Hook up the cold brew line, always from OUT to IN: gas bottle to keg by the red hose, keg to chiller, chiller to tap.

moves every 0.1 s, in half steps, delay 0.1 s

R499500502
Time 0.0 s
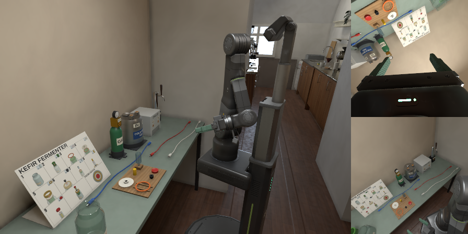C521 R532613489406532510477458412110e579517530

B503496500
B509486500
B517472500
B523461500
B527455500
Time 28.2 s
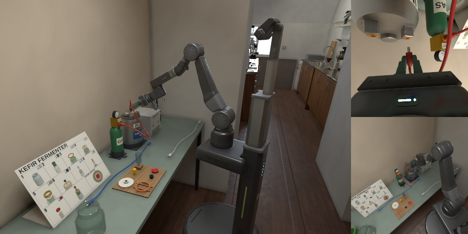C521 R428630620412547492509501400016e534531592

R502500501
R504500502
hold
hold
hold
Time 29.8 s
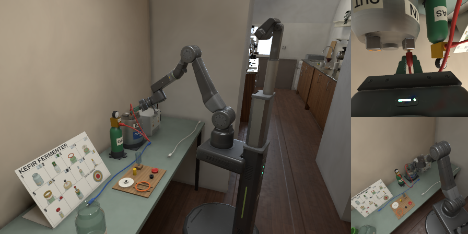C521 R428638620412546492509500400016e529536597

R504546500498500488500
R504546500
hold
hold
R503524499499500491500
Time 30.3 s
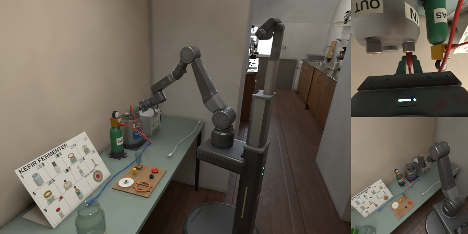C521 R428639620412546491510500400016e528536598

R503512499500500496500
R503502499499500497500
R503496499500500500500
R503494499
hold
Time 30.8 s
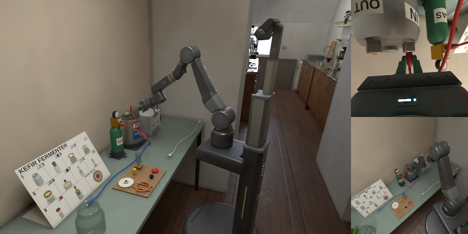C521 R428639620412546491510500400016e529536597

hold
R503496499500500500516
R503498499
R504498500
hold
R506498500
R511496500
R522490500
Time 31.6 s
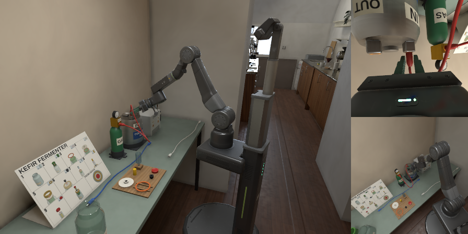C521 R429639621412546491510500400032e529535597

R533482503
R551466508502500501500
R564450512506502502500
R567426517514500508500
R558406518524498510500
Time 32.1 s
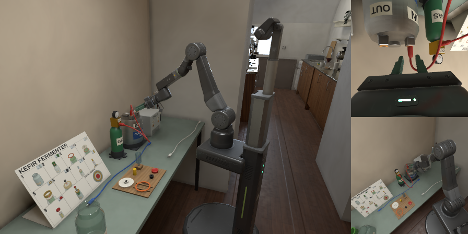C521 R441630623411545493509503400032e543527593

R540404502530492511500
R520414478534484512500
R502432449537476511500
R491450423540468508500
R484470404543460505500
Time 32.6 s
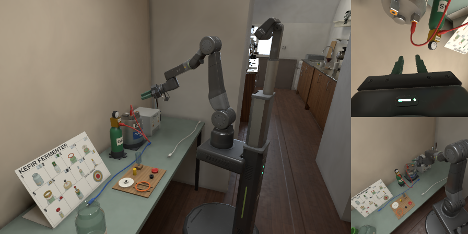C521 R448608617407537492521535409032e559520581

R479486396545454501500
R476502392547452502500
R475512394546450504500
R476520397545448506500
R476524401545448506500
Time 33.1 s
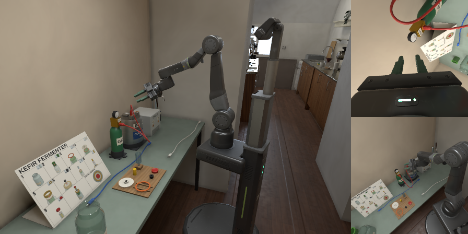C521 R441607589415542470552568449032e556521576

R477528404544448508500
R477530404544448510500
R477536406541446511500
R477538406540446513500
R478540408540446514500
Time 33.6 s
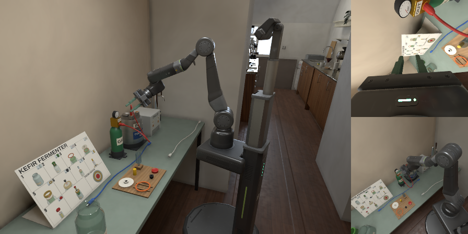C521 R434616562431553450556582510032e543524572

R477540410539446516500
R476544412536446517500
R478546413535444519500
R477546415535444521500
R477548416535446521500
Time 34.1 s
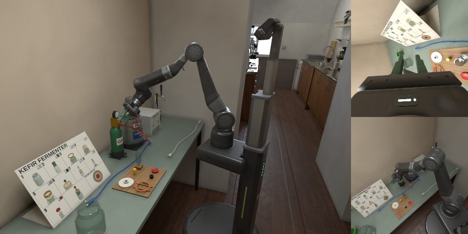C521 R427628537451563440522576562032e527532564

R478550417532446522500
R478552419531444524500
R475554420529444525500
R475554420529444525500
R476556423529446525500
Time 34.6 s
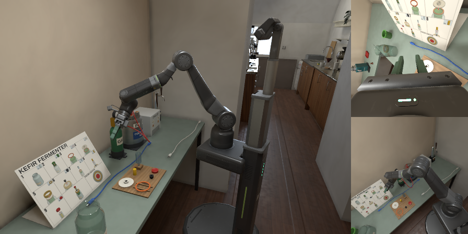C521 R420643514469573439468552579032e511544551

R474560422526446526500
R472564421524446525500
R472566421524446525500
R472570421520450526500
R470574422519454523500
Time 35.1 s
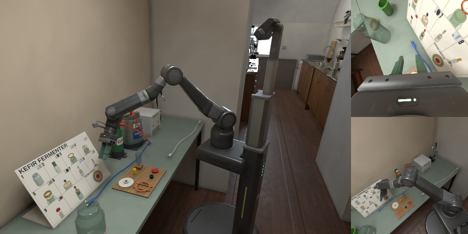C521 R411661493481581445422521559032e498562536

R469580424515458521500
R469584429512466518500
R475582442507476514500
R480574455502484510500
R489560474
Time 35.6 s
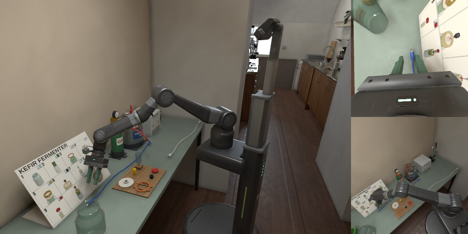C521 R403684474485585449405502531032e489587523

R496546490501498503500
R501524498
hold
hold
hold
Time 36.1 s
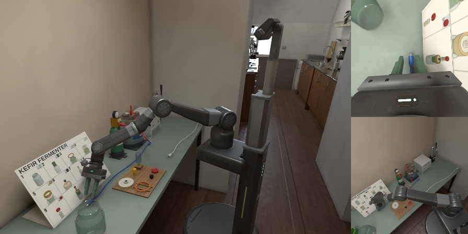C521 R402693471485585450404500529032e488593521

hold
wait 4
R501510503500506500503
R501524503500512500500
R503530503500516500500
R500528504499518502500
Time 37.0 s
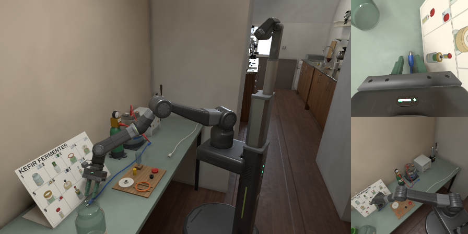C521 R402697472481585451407500536032e488594521

R500530504499518502500
R501532503500514500500
R501526503
R501516503500502500465
hold
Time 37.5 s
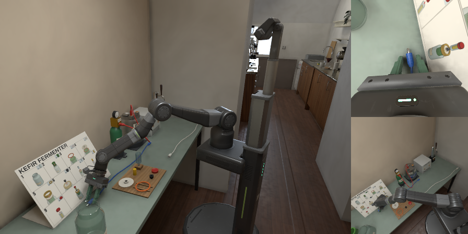C521 R401705472476585453411500545035e487597519

hold
hold
hold
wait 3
R502480501
R504456502
